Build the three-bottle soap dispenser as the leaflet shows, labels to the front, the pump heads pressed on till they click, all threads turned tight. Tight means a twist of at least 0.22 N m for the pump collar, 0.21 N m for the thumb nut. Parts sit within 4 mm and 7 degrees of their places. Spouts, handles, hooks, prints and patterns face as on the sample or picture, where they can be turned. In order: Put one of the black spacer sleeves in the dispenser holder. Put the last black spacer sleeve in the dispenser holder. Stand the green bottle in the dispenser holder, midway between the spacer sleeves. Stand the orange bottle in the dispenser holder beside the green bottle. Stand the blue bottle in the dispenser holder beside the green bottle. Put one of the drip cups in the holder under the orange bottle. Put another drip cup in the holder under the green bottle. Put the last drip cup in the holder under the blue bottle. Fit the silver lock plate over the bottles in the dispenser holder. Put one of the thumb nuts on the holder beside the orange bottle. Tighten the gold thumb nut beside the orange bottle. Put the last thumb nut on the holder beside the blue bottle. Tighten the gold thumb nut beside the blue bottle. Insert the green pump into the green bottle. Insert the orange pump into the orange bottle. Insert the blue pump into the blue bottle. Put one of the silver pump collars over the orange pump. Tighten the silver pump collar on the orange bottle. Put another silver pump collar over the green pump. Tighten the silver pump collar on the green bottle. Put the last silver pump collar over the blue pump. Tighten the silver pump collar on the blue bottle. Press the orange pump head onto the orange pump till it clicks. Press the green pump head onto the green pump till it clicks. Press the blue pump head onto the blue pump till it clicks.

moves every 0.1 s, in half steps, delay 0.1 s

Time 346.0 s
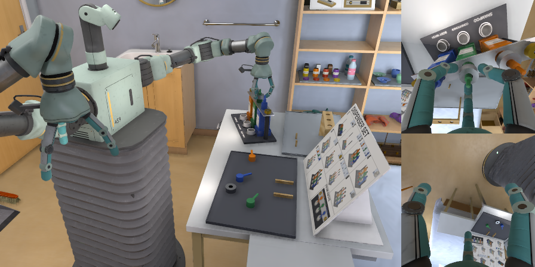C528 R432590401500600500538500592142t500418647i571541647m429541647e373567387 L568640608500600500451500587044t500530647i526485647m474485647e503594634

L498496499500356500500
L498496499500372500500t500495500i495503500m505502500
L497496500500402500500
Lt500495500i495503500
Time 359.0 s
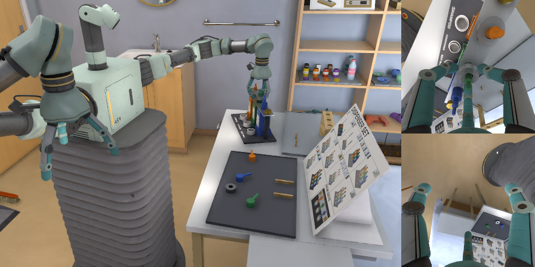C528 R432590401500600500538500592142t500418647i571541647m429541647e373567387 L568641608500600500534500594043t500530647i526485647m474485647e502592634

L497498500500364500500
L498498499500364500500
L497498500500364500500
L497496500500364500500
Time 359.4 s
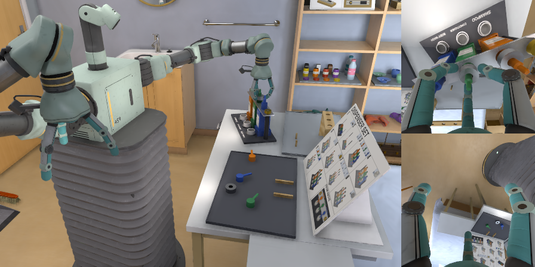C528 R432590401500600500538500592142t500418647i571541647m429541647e373567387 L568641608500600500457500591043t500530647i526485647m474485647e503594634

L497496500500364500500
L498498499500364500500
L498498499500378500500t500495500i495503500m505503500
L498498499500406500500
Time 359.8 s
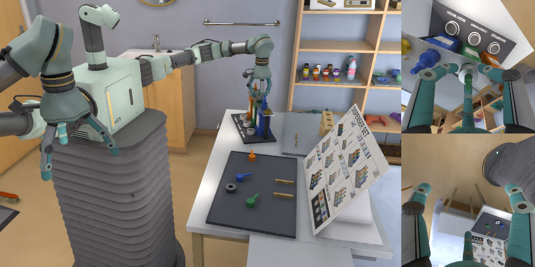C528 R432590401500600500538500592142t500418647i571541647m429541647e373567387 L568641608500600500406500535042t500529647i525486647m475486647e503596633

L497496500500440500500t500495500i495503500m505503500
L497496500498470499500t500499500i495503500m500500499
Lt500498499i498501499m502502499
Lt500490496i488506494m512508494
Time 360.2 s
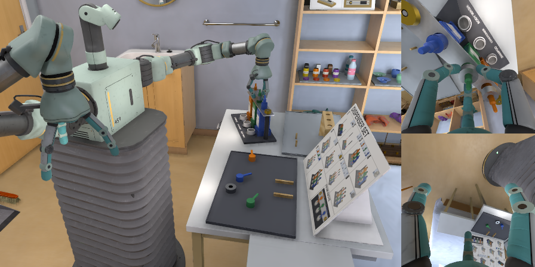C528 R432590401500600500538500592142t500418647i571541647m429541647e373567387 L568641608500600500400500509035t500526647i522488647m477486647e503597633

L497498500500500500500t500484493i481510489m521513490
Lt500484494i480510490
L497496500500508500500
L497496500500546500500t500485494
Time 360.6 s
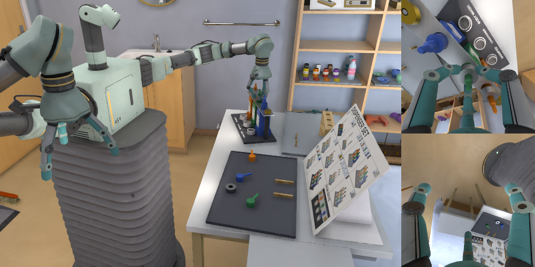C528 R432590401500600500538500592142t500418647i571541647m429541647e373567387 L568641608500600500400500509032t500524646i520489646m479487646e503597633

L497496500500590500500
L497496500500622500500i482510491
L496496502500636500500
L496496502500640500500
